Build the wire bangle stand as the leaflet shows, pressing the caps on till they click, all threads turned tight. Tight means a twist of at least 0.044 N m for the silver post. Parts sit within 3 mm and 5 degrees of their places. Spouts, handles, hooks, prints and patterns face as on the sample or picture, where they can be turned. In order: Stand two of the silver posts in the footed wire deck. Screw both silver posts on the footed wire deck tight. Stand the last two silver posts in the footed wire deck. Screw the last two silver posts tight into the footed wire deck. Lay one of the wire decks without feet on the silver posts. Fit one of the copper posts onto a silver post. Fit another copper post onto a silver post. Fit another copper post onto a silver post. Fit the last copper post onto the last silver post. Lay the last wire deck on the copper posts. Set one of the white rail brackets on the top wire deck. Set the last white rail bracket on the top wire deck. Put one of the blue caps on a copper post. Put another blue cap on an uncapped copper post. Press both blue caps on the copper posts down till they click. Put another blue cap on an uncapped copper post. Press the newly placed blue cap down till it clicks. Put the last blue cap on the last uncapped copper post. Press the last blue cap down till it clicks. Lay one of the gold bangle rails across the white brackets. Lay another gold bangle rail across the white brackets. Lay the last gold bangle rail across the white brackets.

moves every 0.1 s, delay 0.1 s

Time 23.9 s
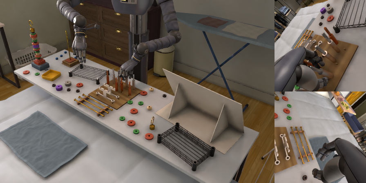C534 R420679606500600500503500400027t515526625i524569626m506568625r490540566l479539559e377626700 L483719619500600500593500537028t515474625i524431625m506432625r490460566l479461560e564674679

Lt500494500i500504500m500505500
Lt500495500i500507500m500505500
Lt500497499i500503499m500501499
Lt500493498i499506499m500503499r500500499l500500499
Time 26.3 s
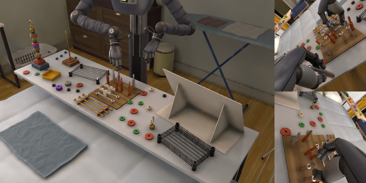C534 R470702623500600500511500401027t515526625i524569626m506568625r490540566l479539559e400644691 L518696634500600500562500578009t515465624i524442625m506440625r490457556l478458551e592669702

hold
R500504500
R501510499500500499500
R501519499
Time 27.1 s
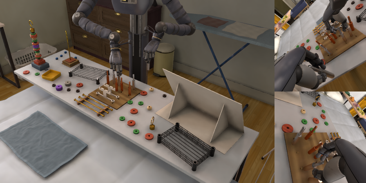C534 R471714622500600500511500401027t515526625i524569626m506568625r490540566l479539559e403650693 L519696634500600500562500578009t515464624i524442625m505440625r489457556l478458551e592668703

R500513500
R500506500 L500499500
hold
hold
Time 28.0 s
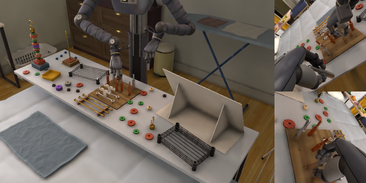C534 R471719622501600500511500401018t515530625i524563626m506563625r490540566l479539559e404651694 L518696634500600500563500578009t515464624i524442625m505440625r489457556l478458551e592668703

Rt500501500i500499500m500499500
Rt500506499i500497499m500497499
Rt501511497i499494498m500494498r500500497l500500498
Rt501515495i499492498m500492497
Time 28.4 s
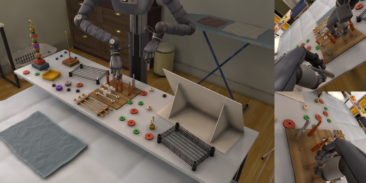C534 R471719622501600500511500401011t516534624i524559625m506561625r490540565l479539559e404651694 L518696634500600500562500578009t515464624i524442625m505440625r489457556l478458551e592668703

R500496500t500511496i499495498m500493497r500500497l501500497
R500490500t500508497i499496499r500500497
R500478500t500507498m500494498l501501497
R499465500i500497499r500500497e490484493
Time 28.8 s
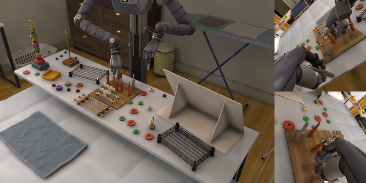C534 R471715622501600500511500401009t516535624i523558625m506560625r490540561l479539556e403650693 L519696634500600500563500578009t515464624i524442625m505440625r489457556l478458551e592668703

R498454501500499500500t500508498r500501497l500500498e486478492 L497499500500499500500
R496447502500497500500t500509497l500500498e484474493 L493498500500498500500t500489497i499505499
R490446504500491500500t500510497i499497499r500501497l500500498e477471497 L484497499500496500500
R481449507500483500500t500511497m500494497l500501498e468468504 L474495498500493500500m500508496
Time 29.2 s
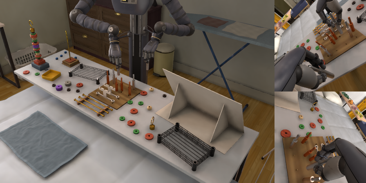C534 R470696623501600499515499401009t516535624i524557624m506560625r490541559l479540553e398643691 L517695634500600500561500579009t515465624i524442625m505440625r489457556l478458551e591669702

R472456510500477500500i499496499m499493497r500501498 L463495500500490500500
R467463511501473500500l500501499 L454494501499487499500t499491497i499504499m500506497
R465471512501471500500r500501499l500501499 L449493504499486499500t499493498i500502499
R465477512500470500500t500509497i499497499m500494497r500502499 L448493507499485500500t499494498m501505498
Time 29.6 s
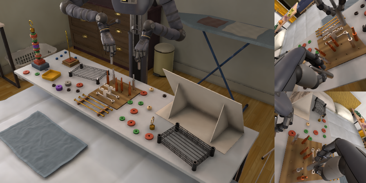C534 R456677628500600500552500414009t516535624i524558625m506560625r490541556l478541551e380626698 L497693634501600499545500589009t515465624i523442625m505440624r489457556l478458551e568679696

R465482512500470499500t500507498m500495498 L448495511500484500500m501504498
R465486512500470499500t500506498i500498499 L449495515500484499500i500501500e448505488
R464489512500470500500 L450497519499485499500t500492498i499502500m500505498e458498480
R464492512500470500500 L453499522499485500500t500490497i499503499m499506497e457498489
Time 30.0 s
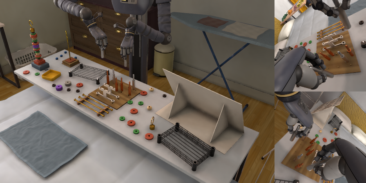C534 R441671633500600499583500444009t516534624i524558625m506560625r490543556l478541551e370621706 L475691640502600499523501597010t515465624i524441625m507440625r489457556l478458551e546682690

R465495512500470500500t500508498 L455502525499484500500e451500505
R466497512500470500500t500510497i499497499m500494497 L456505529499485500500t500492498e451499513
R465498513500470500500t500511497m500493497 L458509532499486500500t500492497m500506498e460495505
R465500513501470500500i499496499r499500500 L463515533500487500500t501490497e469492496
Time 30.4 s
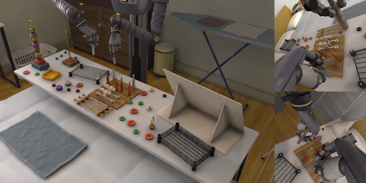C534 R428669638500600499598500480009t516535624i524558625m506560625r490543556l478541551e368621709 L459692650502600498504502600009t515465624i524442625m506440624r489457556l478458551e531682693

R466503512501471500500 L472521527500489500500t501489496e479492491
R467505511500470501500 L482526518500493500500t501488496i499504499m500508497e490494490
R466507512500470501500t500508497i499497499m500494497 L491525509500496500500e499496491
R466509512500470501500t499507498i499498500m500495498 L498519504i499505498e503498493
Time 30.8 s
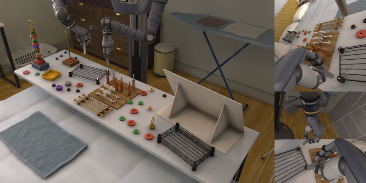C534 R411671644501600499596500528009t516535624i524557625m506560625r490543556l478541551e369621709 L448703660503600497489503599009t515465624i524442625m506440625r489457556l478458551e521679689

R466513513500470501500t499506498m500496498 L500511501e504499495
R466516512500470501500m500495498 L501505500t500489497i499505499
R466520512500470501500i500498499m500496498 Li499504499
R465525512501471501500t500505498i500499499r500500501l501500501
